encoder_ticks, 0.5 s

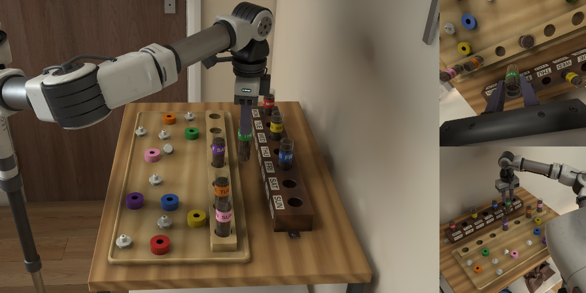R joints 32 105 -83 88 -75 97 -130, 770 126 170, 0 0 -100, -14 99 0, 29. Torso joints 601. Base. Camera 939 -804 696, -20 83 -53, 97 25 2
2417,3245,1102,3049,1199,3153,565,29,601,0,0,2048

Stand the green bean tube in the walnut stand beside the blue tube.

2186,3221,1039,2784,1151,3148,509,23,601,0,0,2048
